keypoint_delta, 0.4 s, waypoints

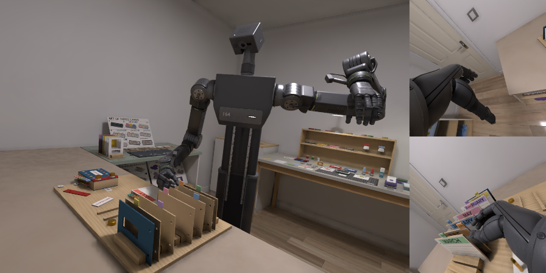R -85 285 783, 74 18 -65, -66 0 -75, 8, tips 12 29 104, 20 49 105, 5 50 105, -8 34 55, -18 33 50. L 429 -19 610, 0 100 0, 29 0 96, 81, tips 13 10 103, 18 -89 104, 3 -90 105, -11 -90 102, -24 -88 86. Base. Camera 400, 1 12 99, 99 -10 0

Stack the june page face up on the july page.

R514504487502500503496500497t500500500i500500500m500500500r500500500l500500500 L500500500 B500500500
